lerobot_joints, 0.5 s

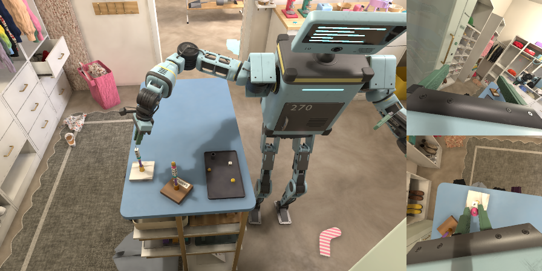R joints 72 114 -68 91 -94 67 47, 247 -778 223, 16 -34 -93, -90 -44 0, 18. L joints 55 33 -11 135 -114 63 26, 445 118 430, 60 -80 -7, -76 -59 27, 110. Torso joints 490. Base. Camera 1045 -482 1046, -71 -1 -71, -1 100 -1
{"right_j1.pos": 72.3, "right_j2.pos": 114.0, "right_j3.pos": -67.8, "right_j4.pos": 90.7, "right_j5.pos": -93.7, "right_j6.pos": 66.7, "right_j7.pos": 46.8, "right_grip.pos": 17, "left_j1.pos": 54.9, "left_j2.pos": 33.3, "left_j3.pos": -11.3, "left_j4.pos": 135.0, "left_j5.pos": -114.1, "left_j6.pos": 63.0, "left_j7.pos": 25.6, "left_grip.pos": 100, "t1.pos": 489.7, "forward.pos": 0.0, "left.pos": 0.0, "turn_left.pos": 0.0}

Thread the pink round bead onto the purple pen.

{"right_j1.pos": 71.6, "right_j2.pos": 111.7, "right_j3.pos": -68.7, "right_j4.pos": 86.8, "right_j5.pos": -93.6, "right_j6.pos": 65.1, "right_j7.pos": 45.1, "right_grip.pos": 13, "left_j1.pos": 54.9, "left_j2.pos": 33.3, "left_j3.pos": -11.2, "left_j4.pos": 135.0, "left_j5.pos": -114.1, "left_j6.pos": 63.0, "left_j7.pos": 25.6, "left_grip.pos": 100, "t1.pos": 489.6, "forward.pos": 0.0, "left.pos": 0.0, "turn_left.pos": 0.0}
